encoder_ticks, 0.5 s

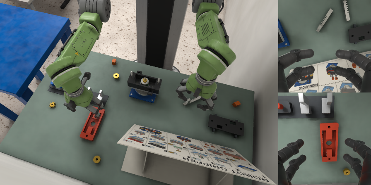R joints -8 21 25 55 136 126 53, 588 -133 903, 0 1 -100, -1 100 1, 82, tips 19 -49 146, 18 49 147, -18 48 146, -18 -49 146. L joints 10 -29 79 55 131 133 17, 452 257 950, 0 0 -100, 25 97 0, 38, tips 18 27 131, 18 -27 130, -18 -27 131, -18 27 130. Torso joints 797. Base. Camera 822 163 1603, -46 -15 -88, -30 95 -1
1962,2286,2328,2676,3596,3477,2647,82,19,-49,146,18,49,147,-18,48,146,-18,-49,146,2158,1724,2942,2677,3539,3562,2241,38,18,27,131,18,-27,130,-18,-27,131,-18,27,130,797,0,0,2048

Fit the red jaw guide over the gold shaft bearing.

1960,2285,2329,2676,3591,3477,2646,82,19,-49,146,18,49,146,-18,49,146,-18,-49,146,2157,1723,2944,2675,3537,3565,2240,38,18,27,131,18,-27,130,-18,-27,131,-18,28,131,797,3,12,2049
